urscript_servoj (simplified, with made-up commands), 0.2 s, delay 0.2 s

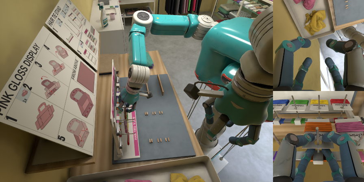R joints 91 50 -91 92 80 -76 48, 553 -230 276, 28 -18 -94, 94 27 22, 24, tips 0 -19 123, 18 0 123, 0 18 123, -19 0 123. L joints 114 41 -75 62 -67 109 -40, 503 141 552, 0 0 -100, 0 -100 0, 42, tips 0 28 123, 28 0 123, 0 -28 123, -28 0 123. Torso joints 566. Base. Camera 750 185 861, -37 -58 -72, -82 57 -3
right: servoj([1.5836, 0.8699, -1.5801, 1.6011, 1.3888, -1.3313, 0.8440])
right: rq_move(207)
right: set_thumb([0.000, -0.019, 0.123])
right: set_index([0.018, 0.000, 0.123])
right: set_middle([0.000, 0.018, 0.123])
right: set_ring([-0.019, 0.000, 0.123])
left: servoj([1.9960, 0.7098, -1.3139, 1.0825, -1.1695, 1.8977, -0.7005])
left: rq_move(170)
left: set_thumb([0.000, 0.028, 0.123])
left: set_index([0.028, 0.000, 0.123])
left: set_middle([0.000, -0.028, 0.123])
left: set_ring([-0.028, 0.000, 0.123])
set_torso([0.566])
set_base([0.000, 0.000, 0.0000])

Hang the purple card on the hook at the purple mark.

right: servoj([1.6500, 1.0419, -1.5544, 1.7541, 1.5015, -1.3844, 0.8070])
right: rq_move(203)
right: set_index([0.019, 0.000, 0.123])
right: set_middle([0.000, 0.019, 0.123])
left: servoj([1.9968, 0.7094, -1.3137, 1.0833, -1.1692, 1.8978, -0.6988])
left: set_index([0.029, 0.000, 0.123])
left: set_middle([0.000, -0.029, 0.123])
left: set_ring([-0.029, 0.000, 0.123])
set_base([0.000, 0.000, -0.0002])
